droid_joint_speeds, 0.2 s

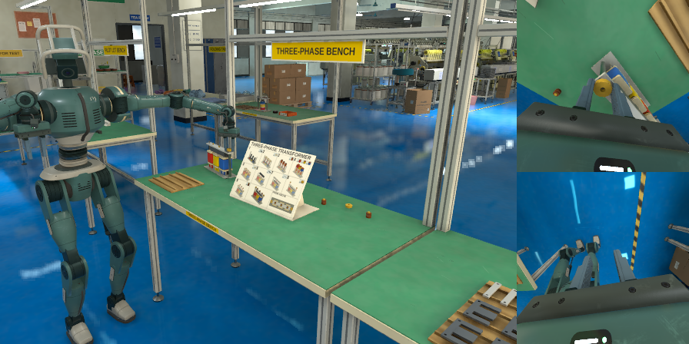R joints 78 72 -55 131 -77 110 -121, 319 -289 1124, 0 0 -100, 0 -100 0, 39. L joints 91 77 -105 53 -81 79 84, 397 671 969, 0 0 -100, -94 -33 0, 30. Torso joints 462. Base. Camera 1876 -848 1506, -61 73 -30, 77 64 0

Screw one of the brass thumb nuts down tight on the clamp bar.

[0.01, 0.00, 0.00, 0.00, 0.00, 0.00, 0.00, 0.64, 0.18, -0.01, -0.27, 0.01, 0.09, -0.05, -2.08, 1.00, -0.001, 0.000, 0.000, 0.00]
